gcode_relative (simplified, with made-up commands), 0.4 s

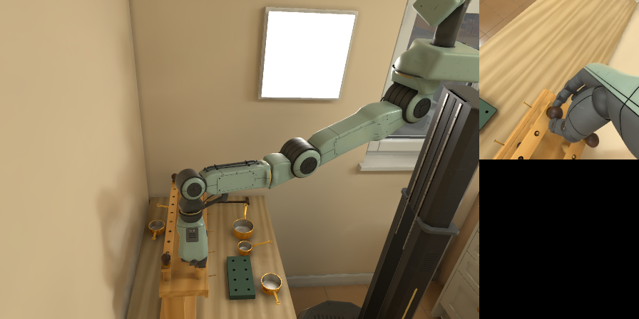R 707 336 350, 9 -44 -89, -17 87 -45, 9, tips 18 37 148, 26 76 150, 8 54 76, -13 52 67. Base. Camera 571 1096 1147, 3 -86 -51, -100 -7 5

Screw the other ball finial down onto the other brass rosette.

G91 G1 X2.1 Y-1.4 Z0.0 A0.2 B0.1 C-32.6 S0.0
M100 (thumb) 1.2 -0.1 0.1
